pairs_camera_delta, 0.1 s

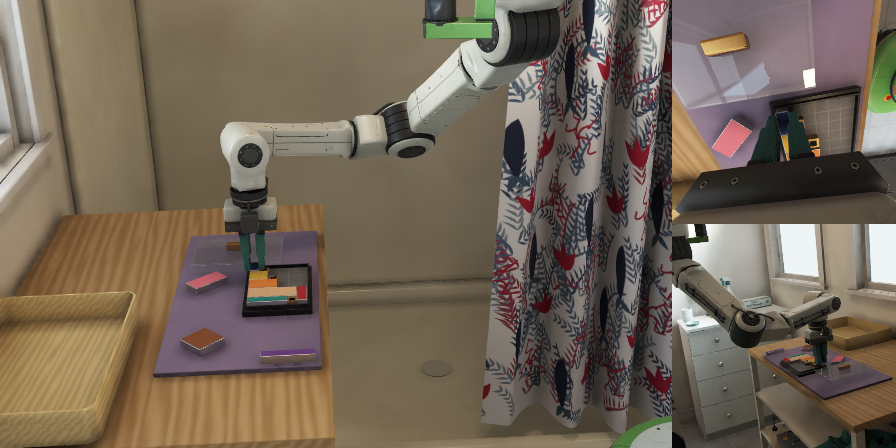R -155 72 1765, 4 92 38, 100 -4 1, 16. Base. Camera 792, -4 -92 -39

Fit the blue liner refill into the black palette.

position x=+0 y=+1 z=+0 rotation rx=+0.0 ry=-0.2 rz=-0.1 grip=+15 | base forward=+0 left=+0 turn_left=+0.0
